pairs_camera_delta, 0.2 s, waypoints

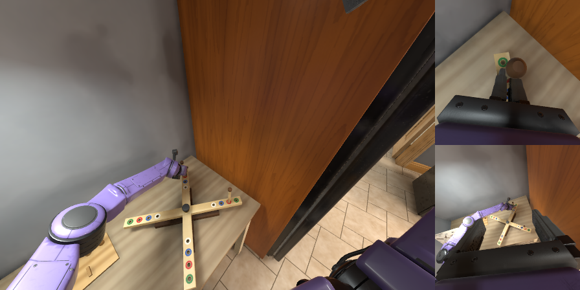R 171 -209 189, -61 16 78, 72 -31 62, 94. L -198 153 839, 8 25 96, 99 8 -11, 10. Base. Camera 1564, 0 -78 -63

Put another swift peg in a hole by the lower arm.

R: position x=+0 y=+0 z=+0 | L: position x=-1 y=+6 z=+5 grip=-10 | base forward=+0 left=+0 turn_left=+0.0
